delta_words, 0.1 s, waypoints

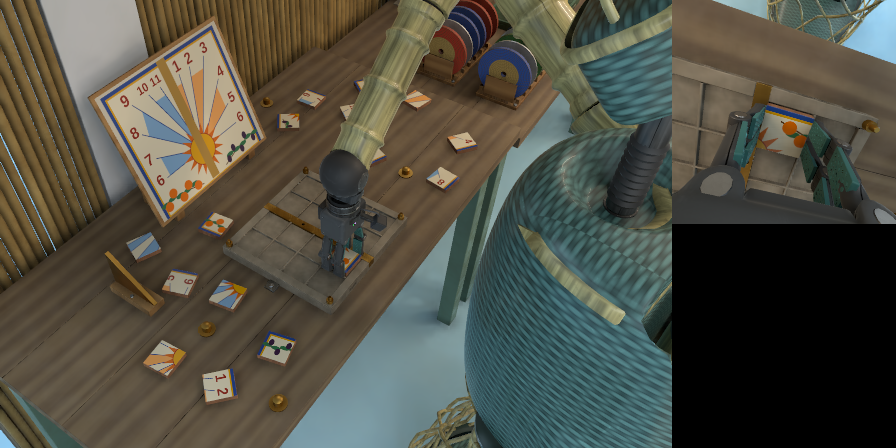R 16 1051 868, 0 100 0, -57 0 -82, 56. Base. Camera 1095, 0 74 67, 100 0 0

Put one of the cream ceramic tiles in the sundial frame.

R right 1 down 2 near 1 tipnear 1 close 3 B500500499
